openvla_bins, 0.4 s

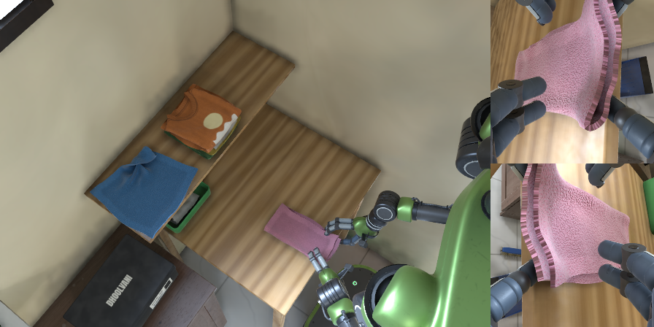R 300 246 1708, -81 30 50, -55 -66 -51, 45, tips 0 -32 145, 12 30 147, -12 30 147. L 248 317 1677, -20 -48 85, 56 66 51, 45, tips 0 32 146, 12 -30 147, -12 -30 147. Base. Camera 2493, -4 -44 -90

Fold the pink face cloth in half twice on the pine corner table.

129 130 129 128 128 128 70 128 131 128 128 124 128 128 124 128 130 129 129 128 128 128 72 128 125 128 128 131 128 128 133 128 128 128 128
